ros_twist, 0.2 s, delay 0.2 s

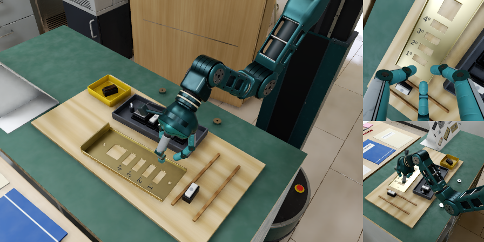R 614 -103 941, 24 -10 -97, -97 -9 -23, 32, tips 0 -24 153, 21 12 153, -21 12 153. Base. Camera 1028 234 1591, -58 -42 -70, -62 78 4

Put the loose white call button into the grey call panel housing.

twist: {linear: {x: 0.046, y: 0.155, z: -0.020}, angular: {x: 0.15, y: 0.41, z: 0.16}}
gripper: {position: 0.033}
thumb: {thumb_x: 0.000, thumb_y: 0.000, thumb_z: 0.000}
index: {index_x: 0.000, index_y: 0.000, index_z: 0.000}
middle: {middle_x: 0.000, middle_y: 0.000, middle_z: 0.000}
cmd_vel: {linear: {x: 0.000, y: 0.000}, angular: {z: 0.00}}
